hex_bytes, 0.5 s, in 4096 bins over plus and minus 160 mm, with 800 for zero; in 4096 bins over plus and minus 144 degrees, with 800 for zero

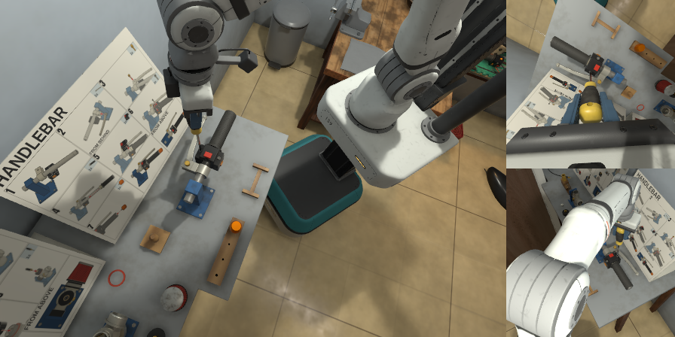R -56 469 303, -5 100 -1, 24 0 -97, 31. Camera 745, 12 92 38, 99 -13 0

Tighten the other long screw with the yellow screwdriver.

8097DF802837804B87FFF
